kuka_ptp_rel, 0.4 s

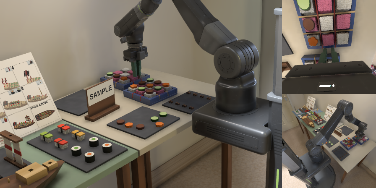R joints 5 59 67 0 54 -2, 660 -119 63, 1 1 -100, -6 -100 -1, 14. Torso joints 491. Base. Camera -763 1358 800, 64 -67 -38, -74 -67 -6

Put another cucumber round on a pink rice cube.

PTP_REL {A1 -0.01, A2 1.63, A3 -0.29, A4 0.01, A5 -1.36, A6 0.00}
